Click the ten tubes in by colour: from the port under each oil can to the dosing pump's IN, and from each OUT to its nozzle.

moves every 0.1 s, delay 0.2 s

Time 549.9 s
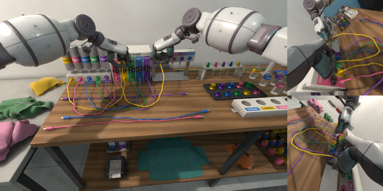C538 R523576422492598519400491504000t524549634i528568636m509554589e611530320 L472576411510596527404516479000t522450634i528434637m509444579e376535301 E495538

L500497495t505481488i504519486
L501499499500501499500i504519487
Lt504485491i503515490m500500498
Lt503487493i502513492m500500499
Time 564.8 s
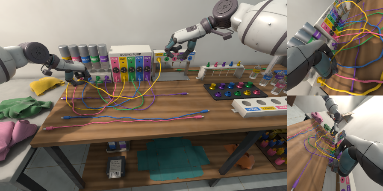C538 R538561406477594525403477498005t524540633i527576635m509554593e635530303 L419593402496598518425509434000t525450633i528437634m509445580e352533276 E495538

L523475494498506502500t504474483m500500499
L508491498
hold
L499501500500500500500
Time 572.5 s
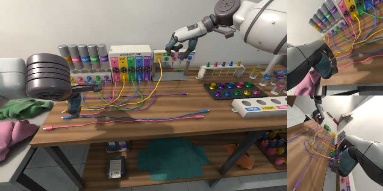C538 R539560405477594525403477498005t524540633i527576635m509554593e635530302 L436594338486599494541500409000t524450633i528437634m509444578e349523271 E495538

L497526492499492500500e505511508
L496526494499494500500e502512505
L496522496499496500500e501511503
L497517498e502508502
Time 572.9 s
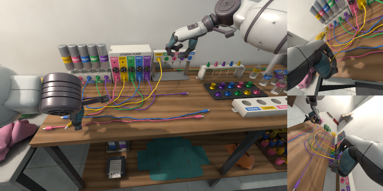C538 R539559404477594524403477498005t524540633i527576635m509554593e635529302 L436603334487599492552500415000t524450633i528437634m509444578e351526274 E495538

L498513499e501505501
L499509499500500500500t504475484
Lt503485490i503513490m500501503
Lt501504497i499493498m499501507
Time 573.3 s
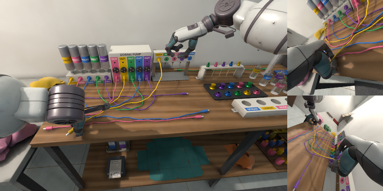C538 R539559405477594525403477498005t524540633i527576635m509554593e635530302 L435610334487599491554500416000t524450633i528437635m509444578e351529275 E495538

Lt500518500i497478500m499501513
Lt500520502i497477502m499500511
Lm500500507
Lt500507501
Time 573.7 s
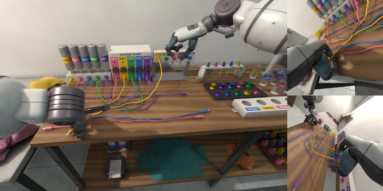C538 R539559405477594525403477498005t524540633i527576635m509554593e635530302 L434610333487599491554500416010t524464633i526420634m508446590e351529275 E495538

hold
hold
hold
L500499500
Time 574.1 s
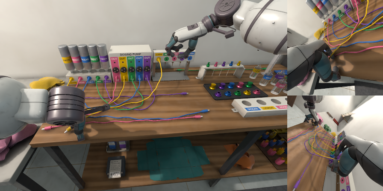C538 R539559405477594525403477498005t524540633i527576635m509554593e635530302 L434610333487599491554500416020t524470634i525414635m509446592e351529275 E495538

L500495500
L500489500
L500480500
L498473499500500499500
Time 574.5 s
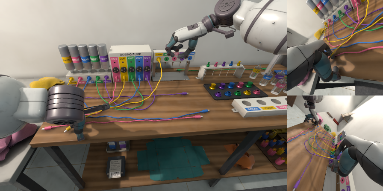C538 R539559405477594525403477498005t524540633i527576635m509554593e635530302 L434608333487599491554500416020t524470634i525413635m509446592e351528274 E495538

L490473496502500496500e485491476
L481476492505500493500t500498500i500502500e476494459
L477482490506500491500t500494500i501505500
L478487491505500492500t500491500
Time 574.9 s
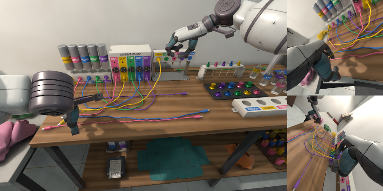C538 R539560405477594525403477498005t524540633i527576635m509554593e635530302 L431598332492600494554499416020t524470634i525414635m509446592e345525265 E495538

L487494495503500495500t500491500i501505500
Lt500499500i501505500
Li500505500
Lt500501500i500504500
